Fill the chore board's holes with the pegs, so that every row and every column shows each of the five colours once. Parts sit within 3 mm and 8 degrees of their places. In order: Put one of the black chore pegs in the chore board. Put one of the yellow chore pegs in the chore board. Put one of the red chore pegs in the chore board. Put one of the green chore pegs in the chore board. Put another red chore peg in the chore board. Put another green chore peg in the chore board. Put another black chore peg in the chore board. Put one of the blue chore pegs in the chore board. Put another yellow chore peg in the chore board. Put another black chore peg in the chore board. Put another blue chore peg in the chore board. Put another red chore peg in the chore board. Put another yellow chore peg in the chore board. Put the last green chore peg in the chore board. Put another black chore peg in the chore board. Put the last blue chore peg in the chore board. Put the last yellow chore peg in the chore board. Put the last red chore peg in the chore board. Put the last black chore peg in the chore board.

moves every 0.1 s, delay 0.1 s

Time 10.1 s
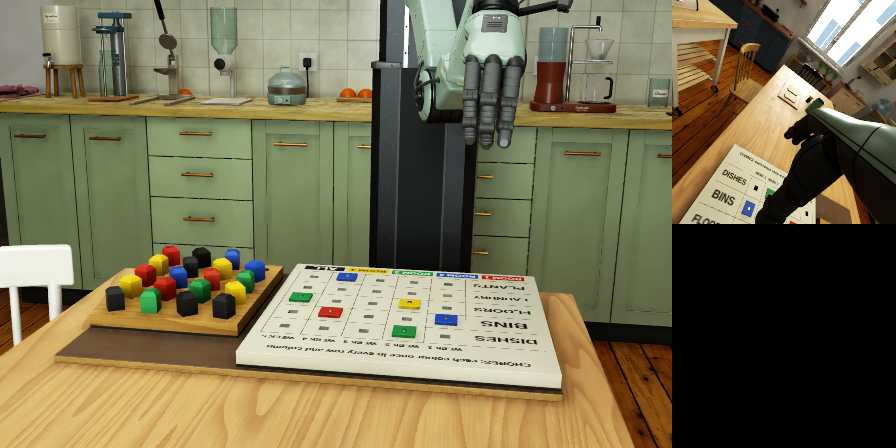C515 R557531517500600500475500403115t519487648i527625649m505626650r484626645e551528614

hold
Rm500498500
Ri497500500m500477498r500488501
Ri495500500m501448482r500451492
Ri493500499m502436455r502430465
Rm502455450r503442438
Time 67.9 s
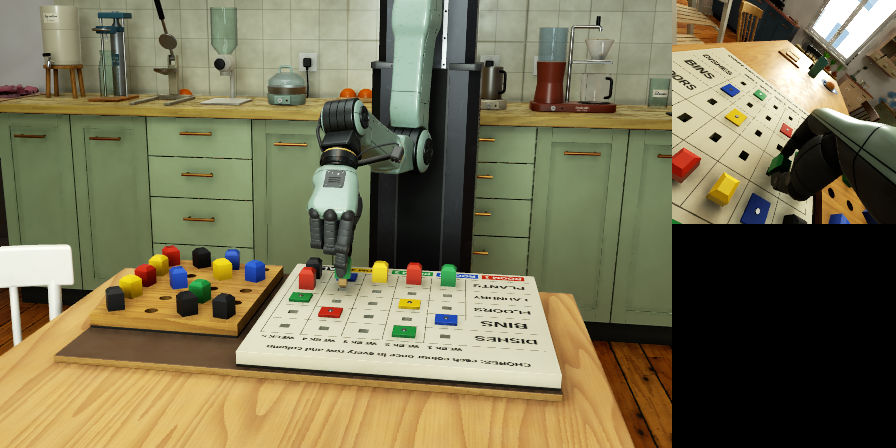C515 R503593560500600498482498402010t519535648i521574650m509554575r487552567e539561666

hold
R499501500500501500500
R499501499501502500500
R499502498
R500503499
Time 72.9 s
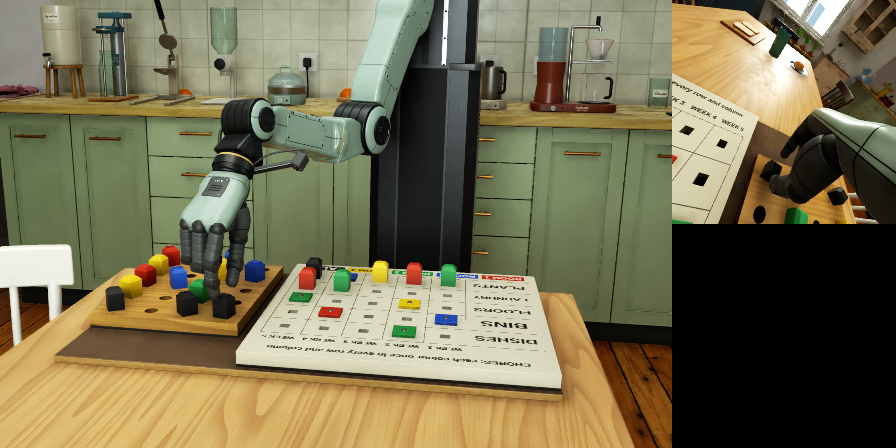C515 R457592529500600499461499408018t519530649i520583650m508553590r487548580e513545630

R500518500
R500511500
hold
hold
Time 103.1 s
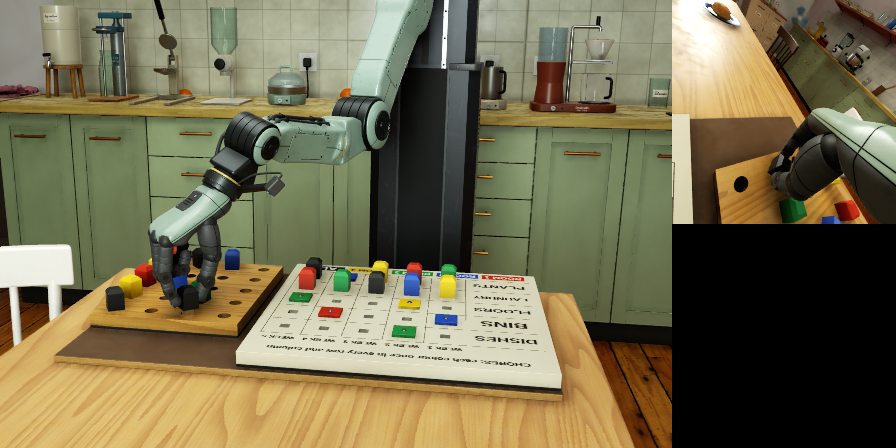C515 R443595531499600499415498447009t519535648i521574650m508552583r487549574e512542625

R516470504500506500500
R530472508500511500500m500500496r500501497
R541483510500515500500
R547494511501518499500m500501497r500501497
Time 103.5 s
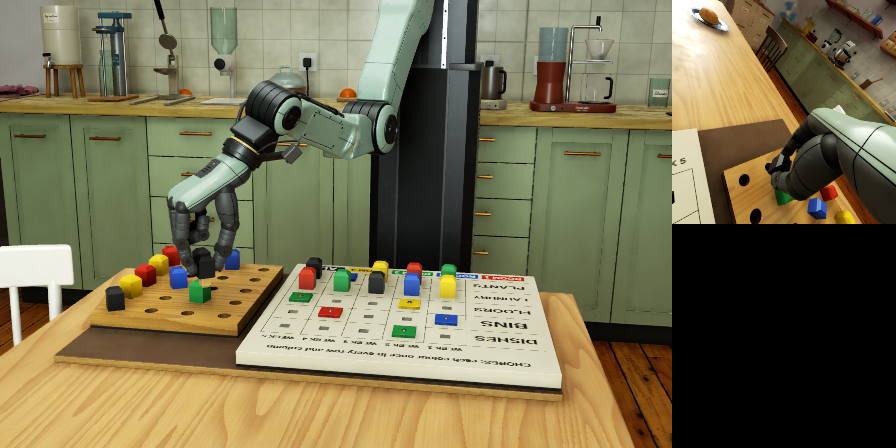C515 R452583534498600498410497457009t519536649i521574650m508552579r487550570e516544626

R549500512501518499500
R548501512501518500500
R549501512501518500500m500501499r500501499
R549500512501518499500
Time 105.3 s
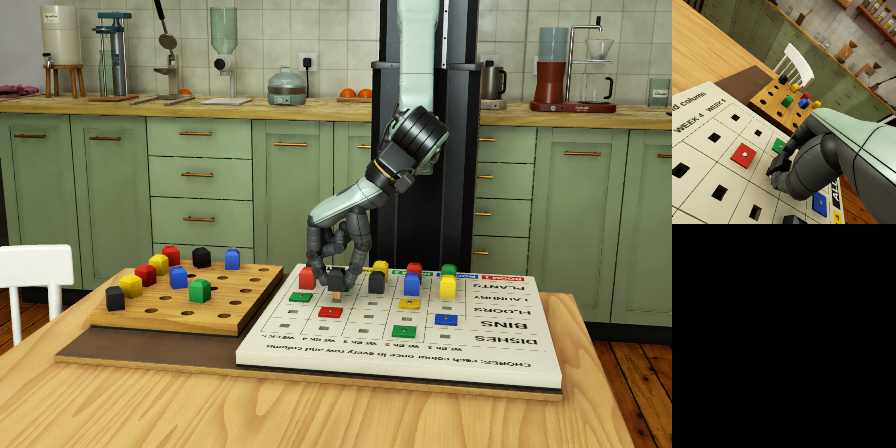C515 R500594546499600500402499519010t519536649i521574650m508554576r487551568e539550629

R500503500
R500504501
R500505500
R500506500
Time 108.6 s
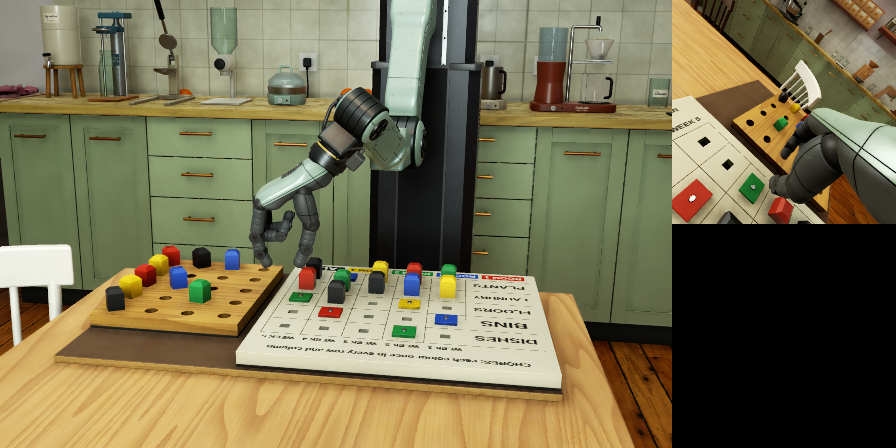C515 R476588552499600500400499497018t519530649i520582650m508552589r487548579e532553636

R451500513500488501500
R451500513500487501500
R451500512499487501500
R452501512499488500500
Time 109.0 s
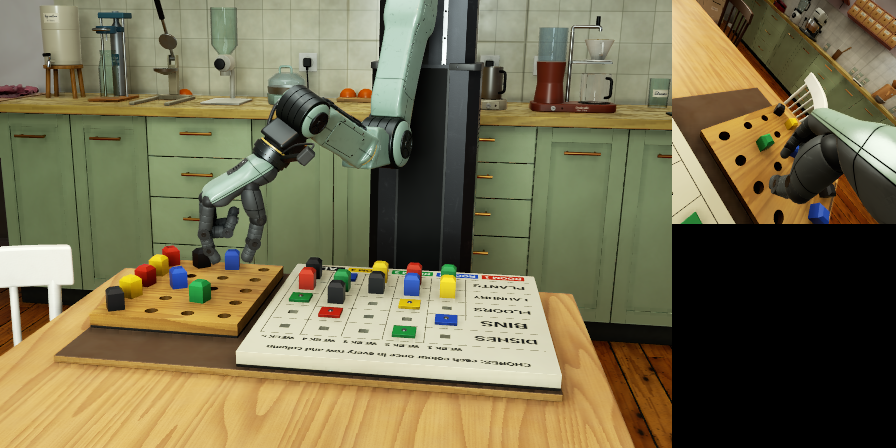C515 R454588558499600500403499477018t519530649i520582650m508552589r487548579e525554641

R453502512500489501500
R461504510500491501500
R474507506499493501500
R487506503
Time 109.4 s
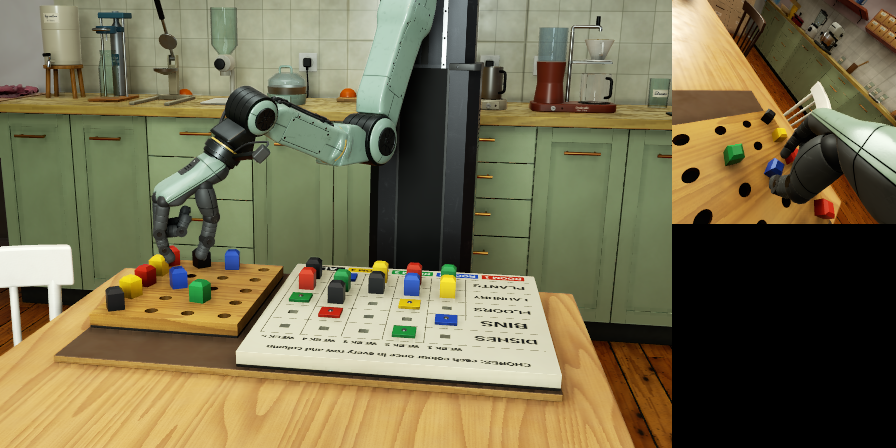C515 R435589562499600500407499463018t519530649i520582650m508552589r487548579e517552642

R496503501500499500500
hold
hold
R500509500
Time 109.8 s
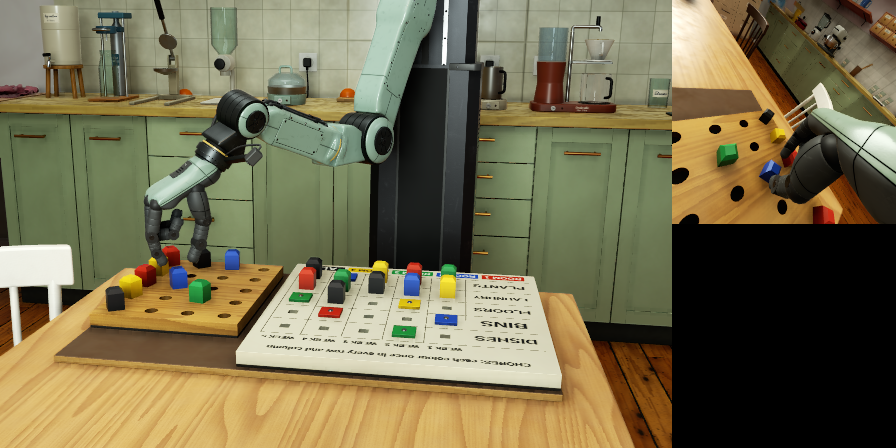C515 R433590563499600500408499461018t519530649i520582650m508552589r487548579e515552643

R500516500
R501519500
R501517500
R500511500
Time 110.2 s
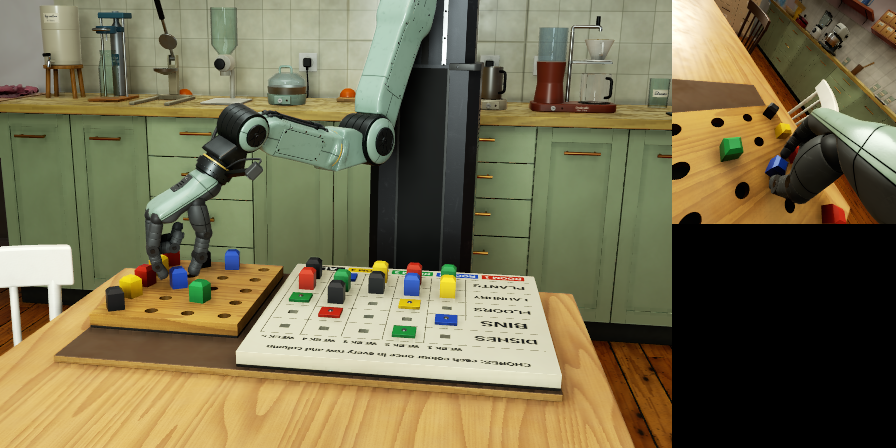C515 R434597563499600500408499461018t519530649i520582650m508552589r487548579e516552644

hold
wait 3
Rt500503500i500497500
Rt500505500i501496500
Ri501495500
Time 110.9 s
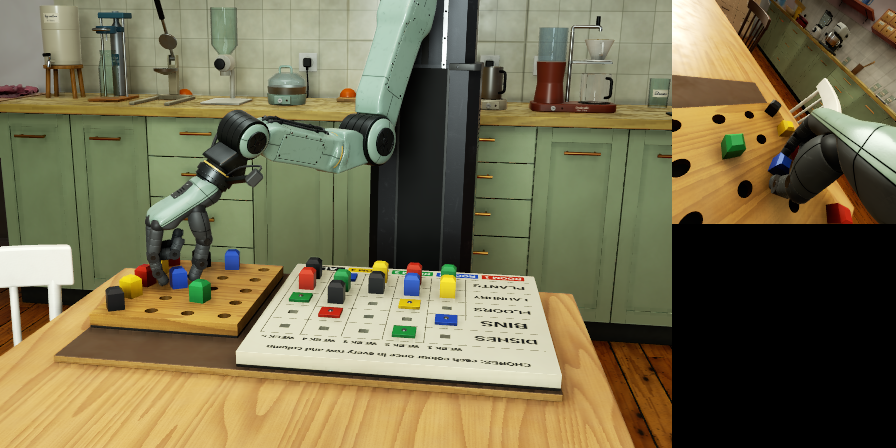C515 R434599563499600500408499461017t520531649i520582650m508552589r487548579e516553644

Rt500504500i501495500
Rt500504500i500496500
Rt500500499i500499500
Rt500505498i500495498m500500499r500500499
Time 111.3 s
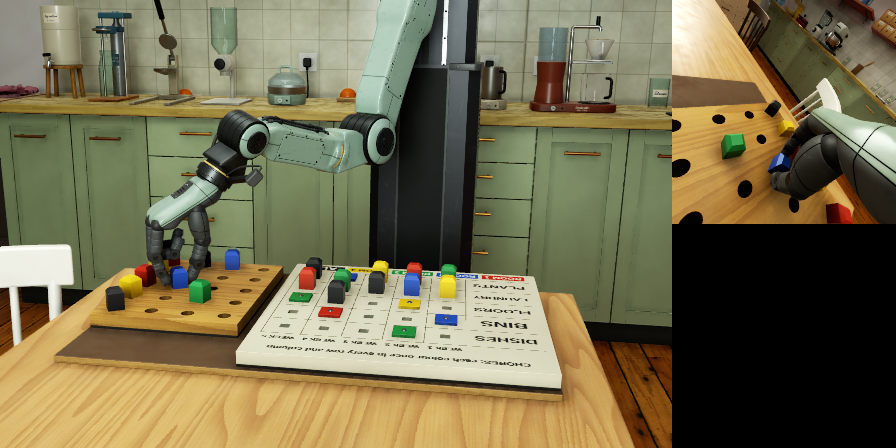C515 R434599563499600500408499461011t520535649i521577650m508552589r487548579e516553644

Rt501511497i502489497m500499496r500500496
Rt501515496i502486496
Rm500500496r500500496
R500497500i502486496m500500496r500500497
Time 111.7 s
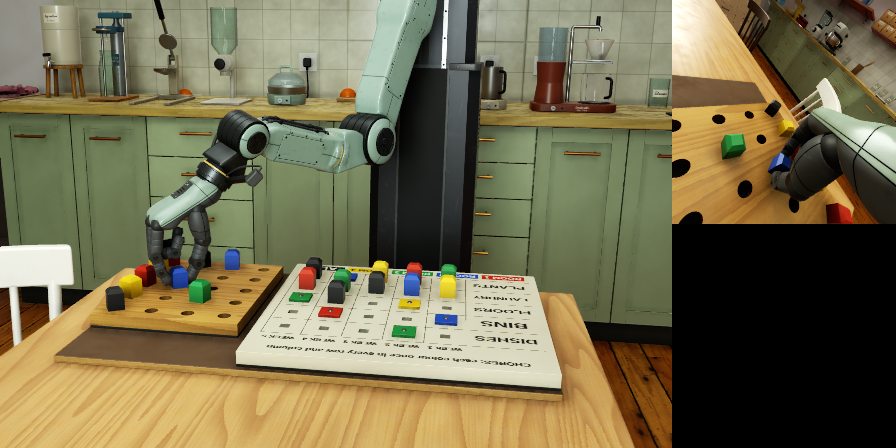C515 R434599563499600500408499461008t519536648i521576650m508552586r487549576e516553644

R500493500m500500496r500500497
R500485500m500500496r500501497
R500476500m500500496r500501497
R508471498500497500500
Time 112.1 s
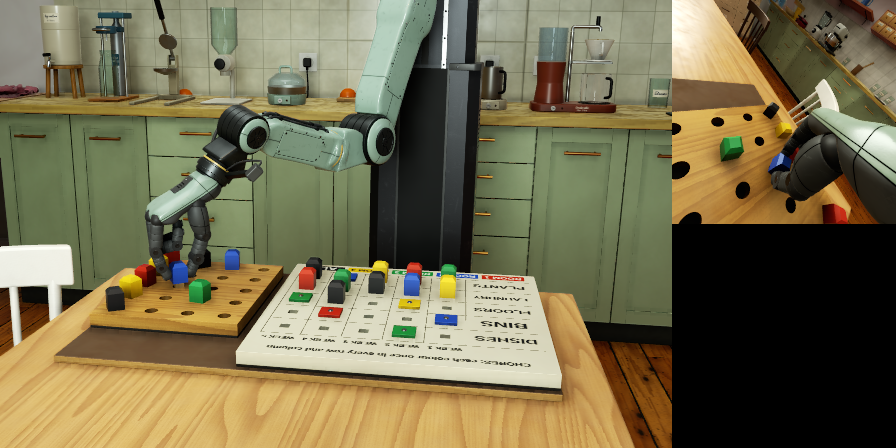C515 R433595563499600500408499461008t519536648i521575650m509552581r487549572e516553644

R523470494500492500500m500500497r500501497
R537477491500488500500
R546489489500485500500t502514496m500501498r500501498
R550498488500483499500
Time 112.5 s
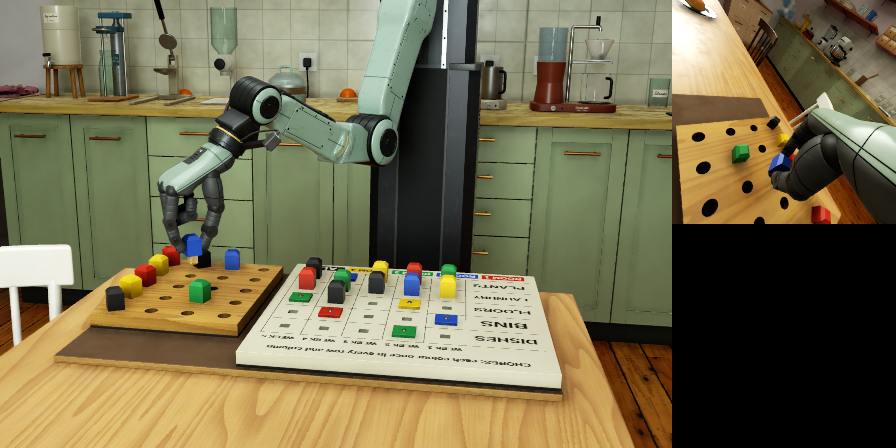C515 R442583561498600499413498451008t519537648i521575650m509552577r487550569e518553644

R551501488500482499500
R550501488501482499500
R551501488501482499500
R551501487500482499500
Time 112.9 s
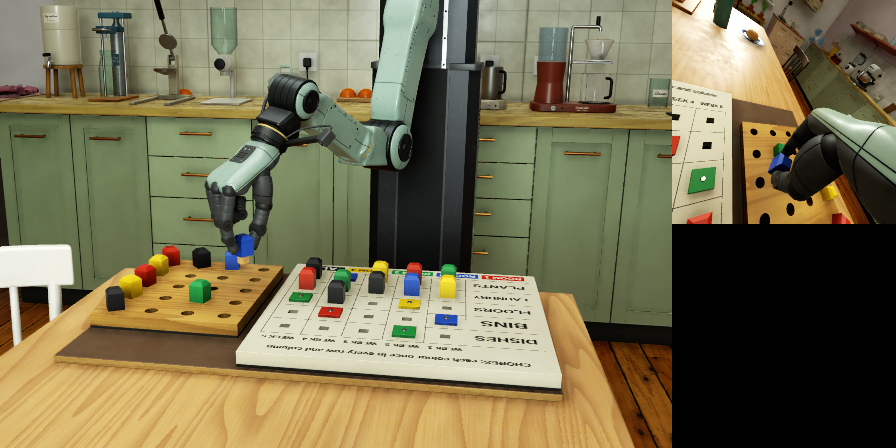C515 R464583555498600499429498430009t519537648i521575650m509553576r487551568e526557649

R551501488500483499500
R551500488500483499500
R551501488500482499500
R550501487499482499500
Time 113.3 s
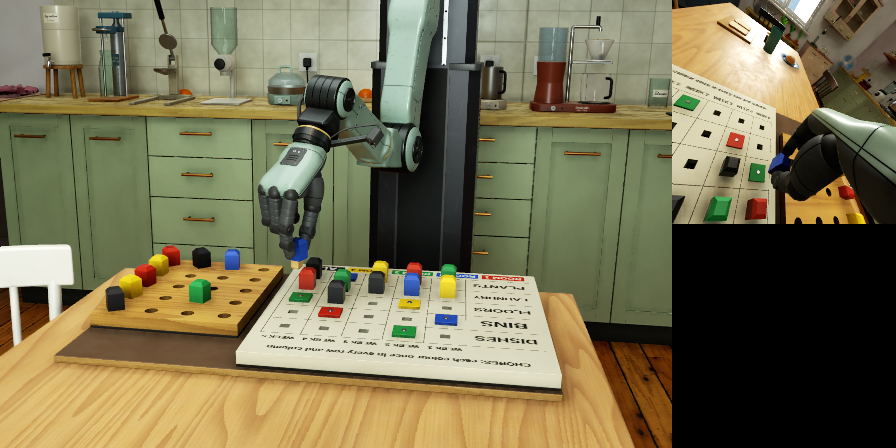C515 R487583550499600499449499414009t519537648i521575650m509553576r487551568e532558651

R550501487499483499500
R546508489500484499500
R538519491500487499500
R525524494500491499500
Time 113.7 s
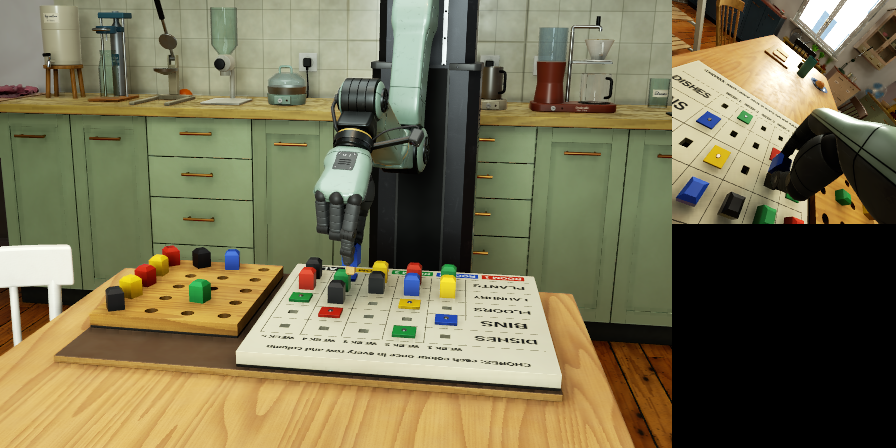C515 R508584544499600499473498404009t519537648i521575650m509553576r487551568e536559652

R510521497
R501515499
hold
R500502501
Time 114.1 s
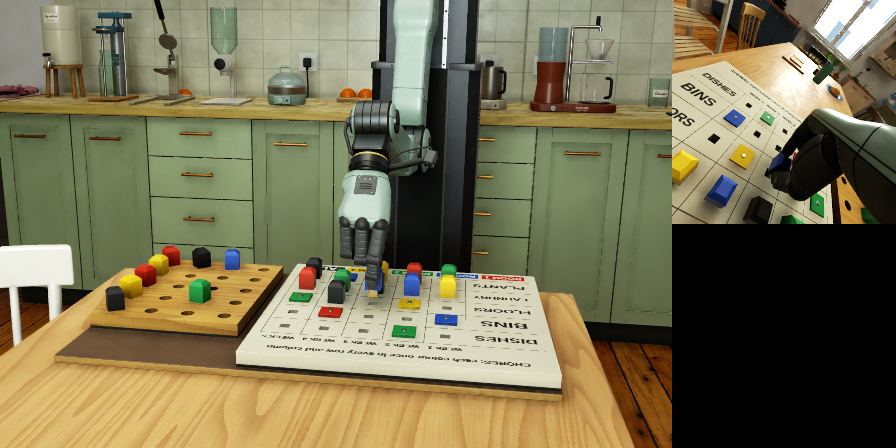C515 R515593543500600499481499402009t519537648i521575650m509553576r487551568e538559654

R500501500
R500501500
hold
hold
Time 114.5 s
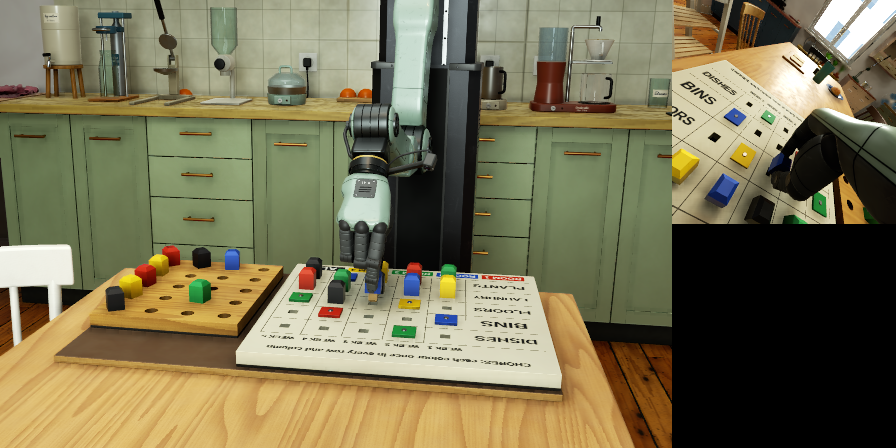C515 R515594543500600499481499402009t519537648i521575650m509553576r487551568e538559654

R500501500
R500502501498500499500
R499503501
R499504501
R500504500
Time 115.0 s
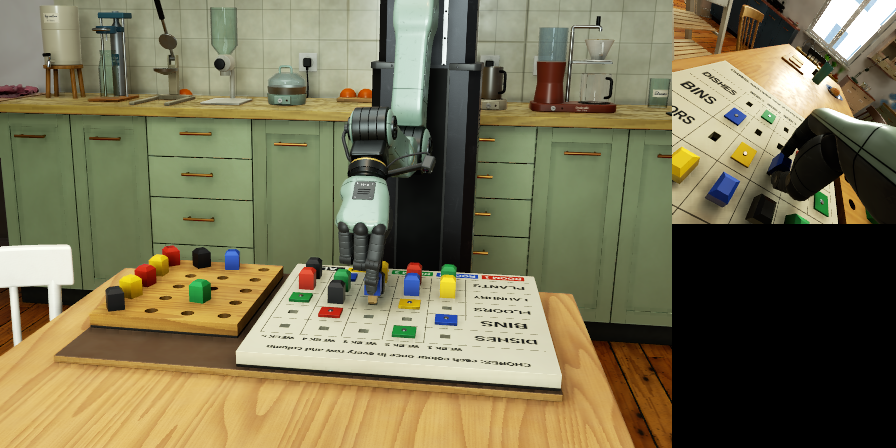C515 R515595543501600497481497402009t519537648i521575650m509553576r487551568e538560656

R500504500
R500504500t503514497m500501499r500501499
R500504500
R500504500
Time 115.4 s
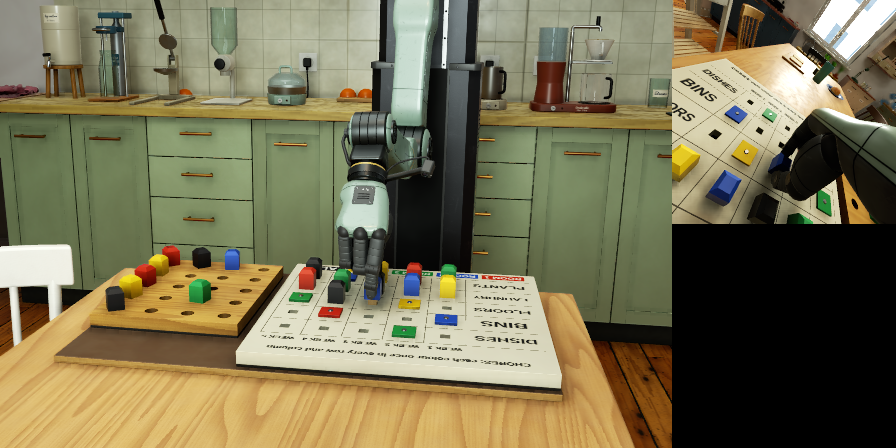C515 R515597543501600497481497402009t520537648i521575650m509554576r487551567e538560656

R500504500
R500505500
R500505500
R500503500
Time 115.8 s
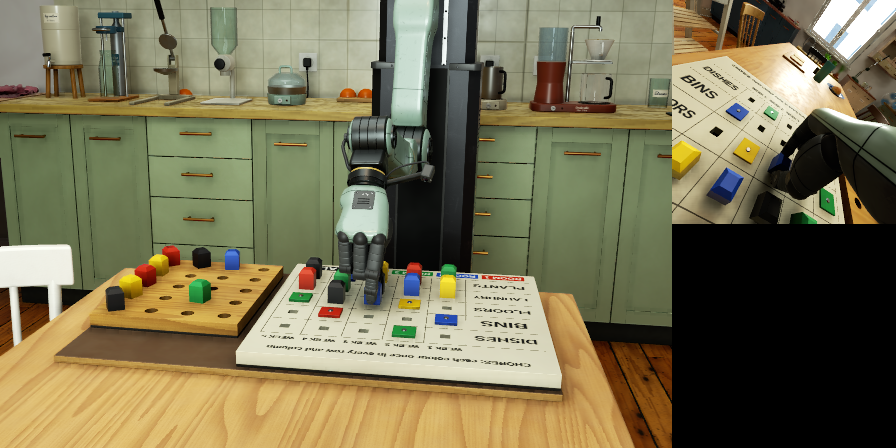C515 R515599543501600497481497402009t520537649i521575650m509554575r487552567e538560656

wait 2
Rt501507498i501493498
Rt500499500i500499500
Ri500501500
hold
Rt500499500i500501500
R500501500
Rt500495500i499504500
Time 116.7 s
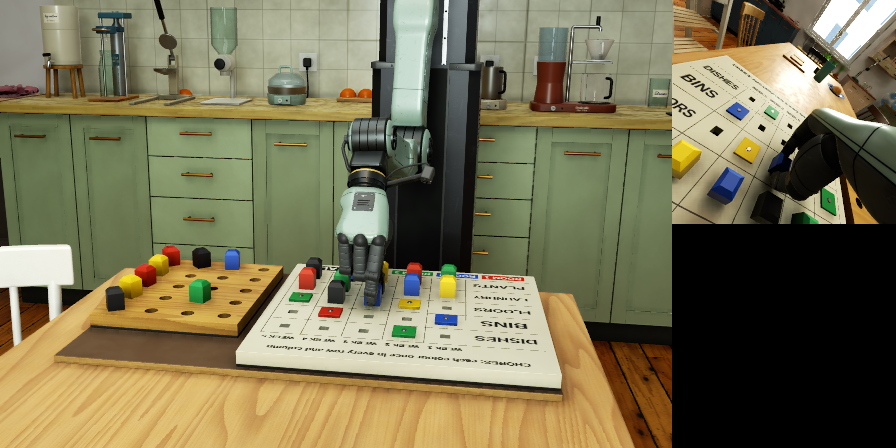C515 R515599543501600497481497402012t520535649i521578650m509554575r487552567e538560657

hold
Rm500499503r500499502
Rt500499500m500498508r500497507
R500497500m500498509r500497509
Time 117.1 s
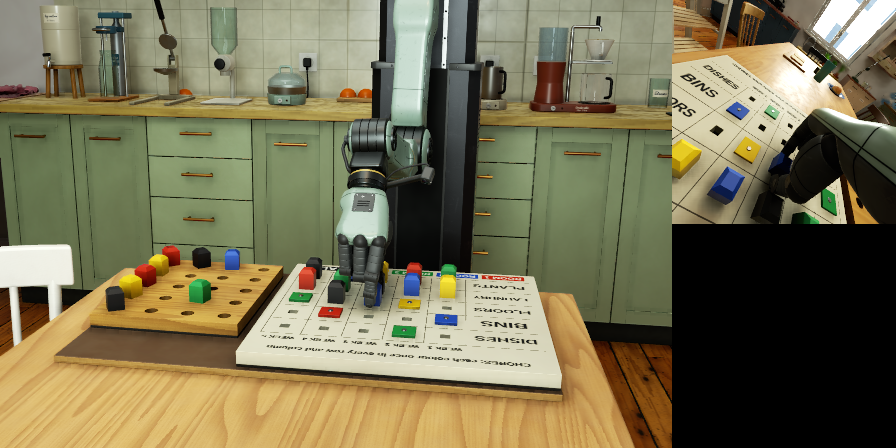C515 R515599543501600497481497402018t520530649i520581650m509554576r487551567e538560657

R500493500m500498506r500498508
R500486500m499499504r500500506
R500478500m499500503
R491477505500503500500r500500502
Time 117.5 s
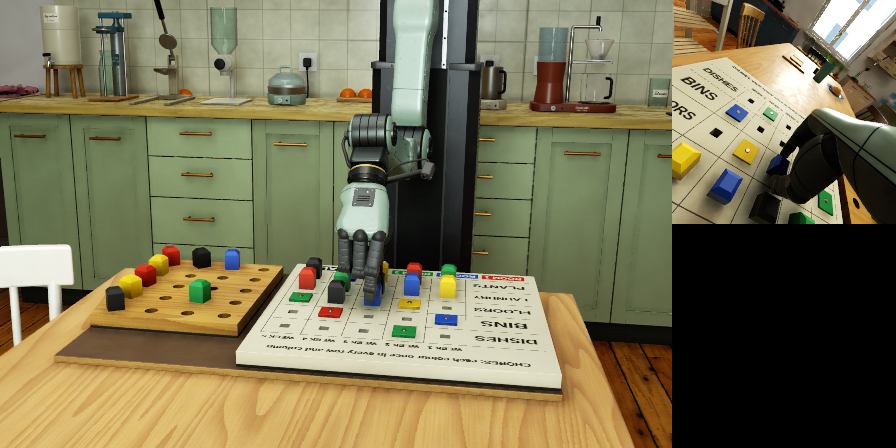C515 R515596543501600497481497402017t520530649i520582650m508551585r487548578e538560656

R474482514500507500500m500501502
R462489522500510500500m500501502
R456495524501512500500m500501502
R455499525501512500500m500501502
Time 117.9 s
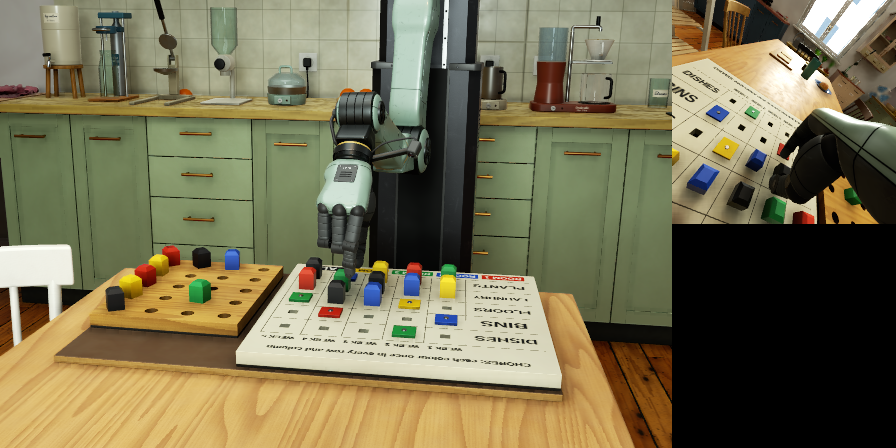C515 R505588549500600496472496404018t520530649i520582650m508551588r487548579e537560658

R456500525501512501500
R456501525501512501500
R455500525501512501500
R455500525501512501500
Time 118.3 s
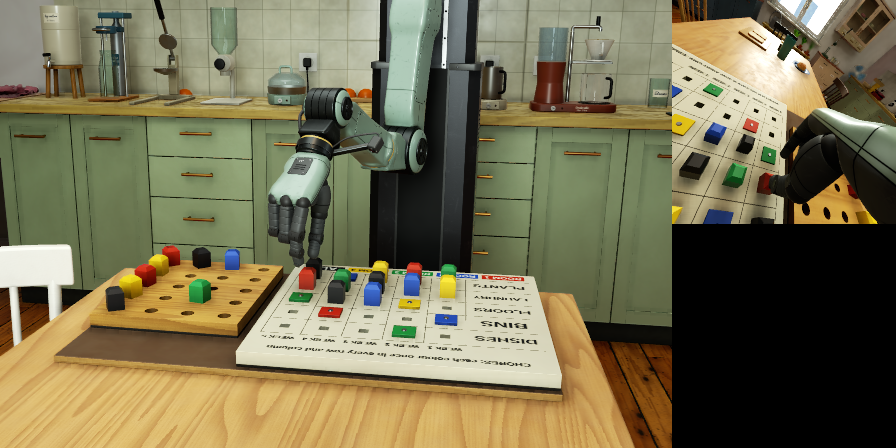C515 R485588560500600497455497411018t520530649i520582650m508552589r487548579e535560661

R455500525500512500500
R456500525500513500500
R456500524501513501500
R455500524501512501500
